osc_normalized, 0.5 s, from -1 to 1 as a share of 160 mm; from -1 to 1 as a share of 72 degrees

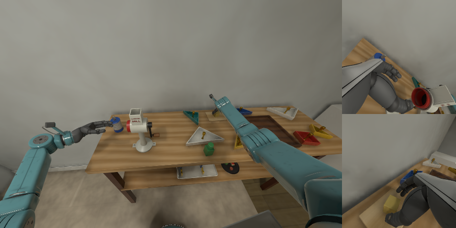R 658 -502 55, 46 6 -88, 13 -99 0, 58, tips 15 10 124, 21 83 125, 4 83 125. L 570 193 169, -17 -99 0, -91 15 38, 62, tips 15 -9 124, 21 -85 126, 4 -85 125. Base. Head -14 41. Camera 127 -21 583, 73 -18 -66, -24 -97 0

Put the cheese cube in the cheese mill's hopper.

[0.042, 0.004, -0.075, 0.000, 0.000, 0.000, -0.21, 0.000, 0.000, 0.000, 0.000, 0.000, 0.000, 0.000, 0.000, 0.000, 0.000, 0.000, 0.000, 0.000, 0.000, 0.000, -0.28, 0.000, 0.000, 0.000, 0.000, 0.000, 0.000, 0.000, 0.000, 0.000, 0.000, 0.000, 0.000, 0.000, 0.000]
